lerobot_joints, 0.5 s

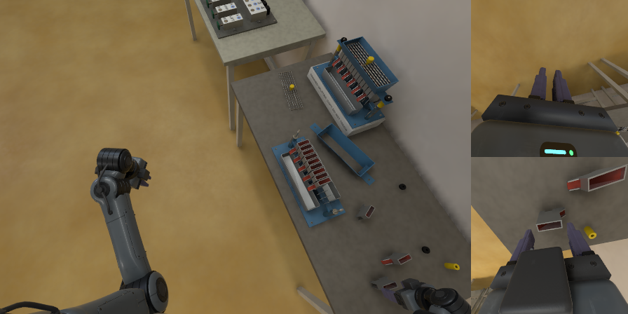R joints -3 -6 77 94 -34 -87 -69, 146 -570 106, 0 0 -100, 43 -90 0, 68. L joints -3 -10 32 110 -27 -105 -96, 361 370 206, 0 0 -100, 100 0 0, 17. Torso joints 659. Base. Camera 215 9 966, 36 6 -93, 16 -99 0
{"right_j1.pos": -2.9, "right_j2.pos": -6.1, "right_j3.pos": 77.4, "right_j4.pos": 94.3, "right_j5.pos": -33.9, "right_j6.pos": -87.3, "right_j7.pos": -69.0, "right_grip.pos": 72, "left_j1.pos": -2.8, "left_j2.pos": -9.6, "left_j3.pos": 32.0, "left_j4.pos": 110.3, "left_j5.pos": -27.1, "left_j6.pos": -104.5, "left_j7.pos": -96.5, "left_grip.pos": 18, "t1.pos": 658.5, "forward.pos": 0.0, "left.pos": 0.0, "turn_left.pos": 0.0}

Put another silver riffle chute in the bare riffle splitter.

{"right_j1.pos": -6.2, "right_j2.pos": -3.7, "right_j3.pos": 72.7, "right_j4.pos": 87.5, "right_j5.pos": -31.3, "right_j6.pos": -80.7, "right_j7.pos": -67.0, "right_grip.pos": 72, "left_j1.pos": -2.8, "left_j2.pos": -9.6, "left_j3.pos": 32.0, "left_j4.pos": 110.3, "left_j5.pos": -27.1, "left_j6.pos": -104.5, "left_j7.pos": -96.4, "left_grip.pos": 18, "t1.pos": 658.5, "forward.pos": 0.0, "left.pos": 0.0, "turn_left.pos": 0.0}
